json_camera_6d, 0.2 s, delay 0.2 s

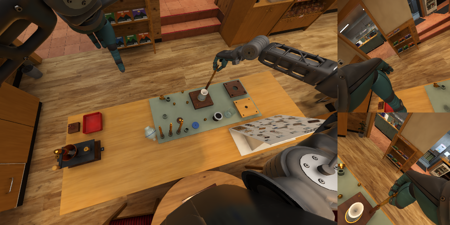R 293 -266 681, 0 40 92, -52 -78 34, 3, tips 15 38 124, 24 55 126, 6 56 126, -10 43 56. L -158 -167 323, 0 39 92, 52 79 -33, 96, tips 15 12 123, 21 -106 124, 4 -106 125, -13 -107 122. Head -31 67. Camera 797, 0 -39 -92
{"right": {"position": [0.293, -0.266, 0.681], "rotation": [-0.852, 0.482, -0.206, -0.524, -0.781, 0.339], "gripper": 0.003, "thumb": [0.015, 0.038, 0.124], "index": [0.024, 0.055, 0.126], "middle": [0.006, 0.056, 0.126], "ring": [-0.010, 0.043, 0.056]}, "left": {"position": [-0.158, -0.167, 0.323], "rotation": [0.856, -0.476, 0.201, 0.516, 0.789, -0.334], "gripper": 0.096, "thumb": [0.015, 0.012, 0.123], "index": [0.021, -0.106, 0.124], "middle": [0.004, -0.106, 0.125], "ring": [-0.013, -0.107, 0.122]}, "head": [-0.541, 1.171]}

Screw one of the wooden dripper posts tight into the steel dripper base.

{"right": {"position": [0.292, -0.264, 0.680], "rotation": [-0.996, -0.077, 0.035, 0.084, -0.914, 0.396], "gripper": 0.000, "thumb": [0.018, 0.051, 0.119], "index": [0.022, 0.047, 0.123], "middle": [0.006, 0.048, 0.121], "ring": [-0.010, 0.043, 0.056]}, "left": {"position": [-0.158, -0.167, 0.323], "rotation": [0.857, -0.475, 0.201, 0.516, 0.789, -0.334], "gripper": 0.096, "thumb": [0.015, 0.012, 0.123], "index": [0.021, -0.106, 0.124], "middle": [0.004, -0.106, 0.125], "ring": [-0.013, -0.107, 0.122]}, "head": [-0.541, 1.171]}
